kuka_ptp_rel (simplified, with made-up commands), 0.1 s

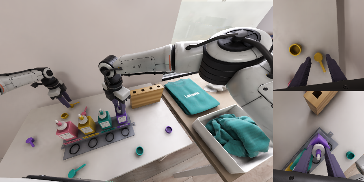R joints 104 -13 -111 70 -67 73 109, 424 125 166, 0 0 -100, -54 -84 0, 38. L joints 83 56 -108 50 103 -70 -71, 515 545 51, 0 0 -100, 89 45 0, 47. Torso joints 395. Base. Camera 151 8 587, 71 7 -70, 10 -100 0

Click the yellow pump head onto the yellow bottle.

R: PTP_REL {A1 0.38, A2 -0.19, A3 -0.53, A4 -0.07, A5 0.67, A6 -0.43, A7 6.08}
R: GRIP(32.4)
L: PTP_REL {A1 -0.10, A2 -0.03, A3 0.03, A4 -0.09, A5 0.03, A6 0.06, A7 -0.06}
